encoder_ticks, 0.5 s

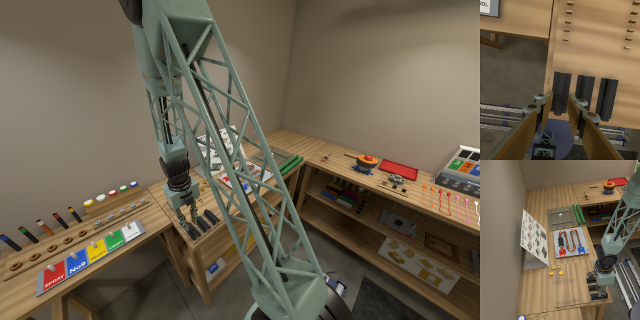R joints 5 32 133 0 15 -3, 575 -46 81, 0 0 -100, -2 -100 0, 32. Torso joints 158. Base. Camera 43 147 759, 60 -60 -53, -71 -71 0
2102,2413,3562,2043,2216,2010,32,158,0,0,2048

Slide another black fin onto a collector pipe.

2103,2453,3565,2049,2173,2003,32,158,0,0,2048
